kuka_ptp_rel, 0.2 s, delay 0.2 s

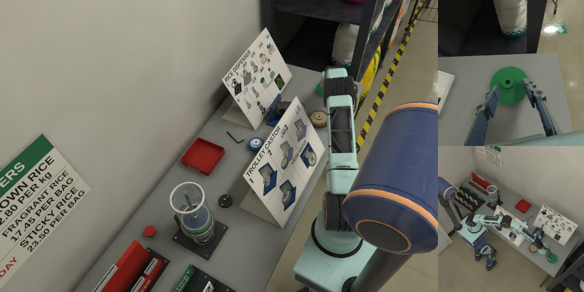R joints 64 67 -9 60 10 14 0, 317 -769 924, 18 -61 -78, -96 -29 1, 56. Torso joints 441. Base. Camera 13 456 2046, 42 -46 -78, -84 -53 -13

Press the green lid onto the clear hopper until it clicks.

PTP_REL {A1 -0.01, A2 2.99, A3 -0.32, A4 -4.53, A5 0.21, A6 1.07, A7 0.59}
